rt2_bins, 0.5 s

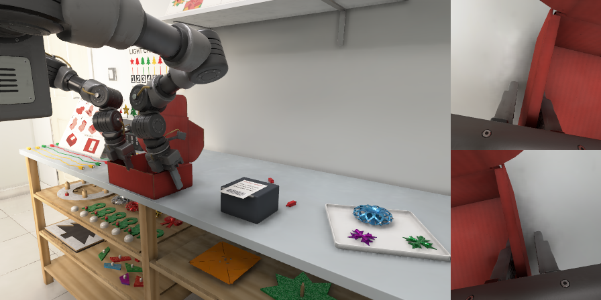R 523 -103 831, 36 -12 -92, -12 -99 8, 25. L 553 146 822, 34 -1 -94, -11 -99 -3, 24. Base. Camera -158 -707 1149, 83 51 -22, 52 -85 1

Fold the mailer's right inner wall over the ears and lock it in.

0 128 127 115 128 128 128 200 128 127 128 128 128 128 199 128 128 128
